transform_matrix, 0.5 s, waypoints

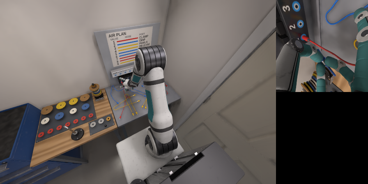R 676 -32 115, 67 16 -73, -49 82 -28, 10, tips 0 -11 129, 90 -29 145, 9 9 132, -10 11 132, -90 -29 145. Base. Camera 11 152 820, 57 -29 -77, -45 -89 0
matrix: -0.557 -0.495 0.667 0.676 -0.545 0.824 0.155 -0.032 -0.626 -0.278 -0.728 0.115; gripper: 0.010; thumb: 0.000 -0.011 0.129; index: 0.090 -0.029 0.145; middle: 0.009 0.009 0.132; ring: -0.010 0.011 0.132; little: -0.090 -0.029 0.145
base: 0.000 0.000 0.000

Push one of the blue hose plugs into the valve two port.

matrix: -0.066 -0.707 0.704 0.710 -0.715 0.526 0.461 -0.060 -0.696 -0.473 -0.540 0.079; gripper: 0.000; index: 0.090 -0.029 0.144; middle: 0.006 0.008 0.129; ring: -0.006 0.008 0.129
